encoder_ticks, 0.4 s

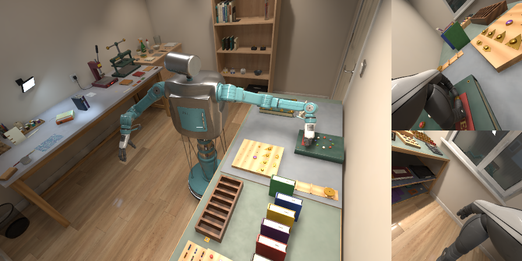R joints 25 54 -12 124 43 -86 34, 464 -326 128, 0 0 -100, 100 0 0, 96, tips 15 -12 123, 21 106 124, 4 106 125. L joints -44 35 83 74 89 -79 -63, 66 712 55, 3 1 -100, -99 -16 -3, 1, tips 18 -34 106, 18 -56 108, 7 -44 66. Torso joints 329. Base. Camera 1102 554 1014, -67 -38 -63, -37 92 -15
2328,2657,1909,3464,2534,1071,2435,96,15,-12,123,21,106,124,4,106,125,1550,2451,2996,2889,3057,1153,1326,1,18,-34,106,18,-56,108,7,-44,66,329,0,0,2048

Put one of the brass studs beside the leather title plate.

2328,2657,1909,3464,2534,1071,2435,96,15,-12,123,21,106,124,4,106,125,1552,2450,2994,2886,3056,1155,1323,0,18,-36,105,19,-54,107,7,-44,66,329,0,0,2048
